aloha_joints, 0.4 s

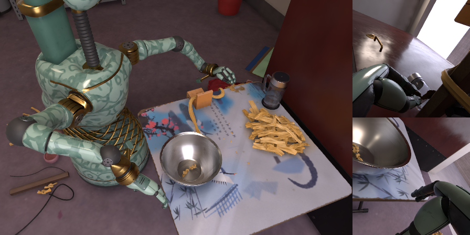R joints 164 49 10 109 104 37 -144, 428 -285 63, 0 0 -100, 100 0 0, 81, tips 13 -10 103, 18 89 104, 3 90 105. L joints 88 57 19 56 98 -89 -149, 487 365 16, 86 -41 -28, -26 12 -96, 0, tips 12 -35 104, 17 -44 106, 3 -44 105. Torso joints 150. Camera 625 -537 789, -27 59 -76, 90 43 1
[1.540, 0.994, 0.328, 0.977, 1.703, -1.557, -2.606, 0.00, 0.012, -0.035, 0.104, 0.017, -0.044, 0.106, 0.003, -0.044, 0.105, 2.867, 0.859, 0.175, 1.900, 1.812, 0.652, -2.522, 1.00, 0.013, -0.010, 0.103, 0.018, 0.089, 0.104, 0.003, 0.090, 0.105, 0.150]

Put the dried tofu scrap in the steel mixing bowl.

[2.135, 1.091, 0.055, 1.296, 1.476, -1.196, -2.606, 0.00, 0.014, -0.044, 0.100, 0.017, -0.036, 0.103, 0.003, -0.041, 0.103, 2.867, 0.859, 0.175, 1.900, 1.812, 0.652, -2.522, 1.00, 0.013, -0.010, 0.103, 0.018, 0.089, 0.104, 0.003, 0.090, 0.105, 0.150]
